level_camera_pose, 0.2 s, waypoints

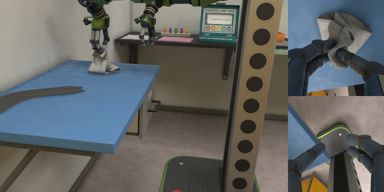R 22 234 1551, 0 100 0, 57 0 82, 34, tips 0 -26 146, 12 25 147, -12 26 147. L -183 224 1296, 0 100 0, 50 0 86, 0, tips 0 6 141, 12 -8 144, -12 -9 144. Base. Camera 1127, 1 32 95, 100 -3 0
R506559638500600500557500582034t500500500i500500500m500500500 L454556574500600500550500586000t500500500i500500500m500500500 B500500500

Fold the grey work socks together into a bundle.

R506559638500600500558500582034t500499500m500501500 L464563584500600500572500569000t500478486i500519490m500521490
